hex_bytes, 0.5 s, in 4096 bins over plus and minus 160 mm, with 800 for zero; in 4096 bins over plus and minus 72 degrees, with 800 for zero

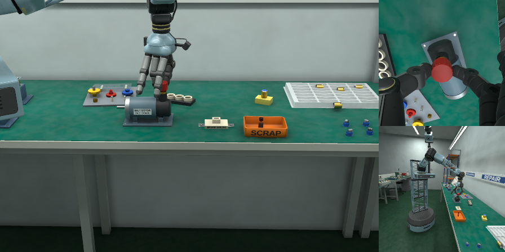R -95 535 1553, -1 100 0, -41 0 -91, 29, tips 0 -27 175, 30 98 175, 0 25 177, -30 108 170. Base. Camera 681, 0 41 91, 100 1 0

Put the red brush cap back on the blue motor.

8017FC840800800800E8A800800800800800800800800800800800800800800800
